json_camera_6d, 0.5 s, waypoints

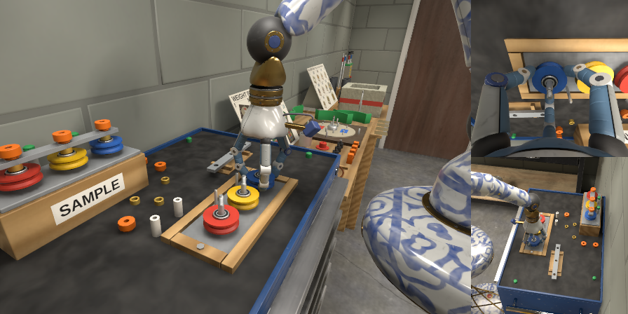R 52 38 551, -2 91 41, -86 19 -47, 51, tips 0 -33 147, 29 17 146, -29 17 146. Base. Camera 295, 1 -91 -41
{"arm": {"position": [0.052, 0.038, 0.551], "rotation": [0.504, 0.360, -0.785, -0.864, 0.194, -0.465], "gripper": 0.051, "thumb": [0.000, -0.033, 0.147], "index": [0.029, 0.017, 0.146], "middle": [-0.029, 0.017, 0.146]}, "base": [0.000, 0.000, 0.000]}

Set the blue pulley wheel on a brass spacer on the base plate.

{"arm": {"position": [0.051, 0.039, 0.551], "rotation": [0.526, 0.355, -0.773, -0.850, 0.203, -0.486], "gripper": 0.051, "thumb": [0.000, -0.034, 0.147], "index": [0.029, 0.017, 0.146], "middle": [-0.030, 0.017, 0.146]}, "base": [0.000, 0.000, 0.000]}
